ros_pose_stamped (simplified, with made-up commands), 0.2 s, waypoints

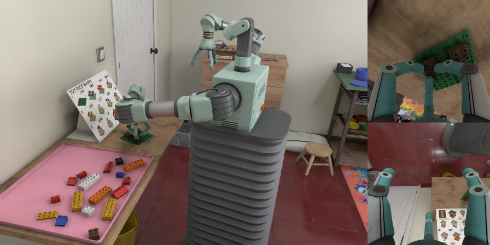R 327 -428 331, 0 0 -100, 35 94 0, 142, tips 0 -82 147, 71 41 147, -71 41 147. L 518 28 29, 0 1 -100, 99 -14 0, 23, tips 0 20 132, 17 -9 132, -16 -9 132. Base. Camera -251 1230 777, 36 -83 -42, -91 -41 3
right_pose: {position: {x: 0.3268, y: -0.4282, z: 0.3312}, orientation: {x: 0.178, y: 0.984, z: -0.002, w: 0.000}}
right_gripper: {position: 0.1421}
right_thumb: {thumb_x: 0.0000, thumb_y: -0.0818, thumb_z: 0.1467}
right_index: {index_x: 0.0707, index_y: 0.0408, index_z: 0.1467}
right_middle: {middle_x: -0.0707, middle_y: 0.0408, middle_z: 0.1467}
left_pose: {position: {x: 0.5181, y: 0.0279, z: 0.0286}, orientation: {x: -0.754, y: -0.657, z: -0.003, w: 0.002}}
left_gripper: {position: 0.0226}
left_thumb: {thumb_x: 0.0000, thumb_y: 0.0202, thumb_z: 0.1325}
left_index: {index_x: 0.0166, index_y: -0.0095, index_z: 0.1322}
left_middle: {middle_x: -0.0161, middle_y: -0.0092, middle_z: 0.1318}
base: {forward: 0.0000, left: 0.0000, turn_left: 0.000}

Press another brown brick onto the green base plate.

right_pose: {position: {x: 0.3273, y: -0.4278, z: 0.3312}, orientation: {x: 0.177, y: 0.984, z: -0.002, w: -0.001}}
left_pose: {position: {x: 0.5181, y: 0.0279, z: 0.0126}, orientation: {x: -0.757, y: -0.654, z: -0.003, w: 0.001}}
left_gripper: {position: 0.0080}
left_thumb: {thumb_x: 0.0000, thumb_y: 0.0113, thumb_z: 0.1275}
left_index: {index_x: 0.0041, index_y: -0.0024, index_z: 0.1243}
left_middle: {middle_x: -0.0041, middle_y: -0.0021, middle_z: 0.1239}
base: {forward: -0.0005, left: -0.0005, turn_left: 0.000}
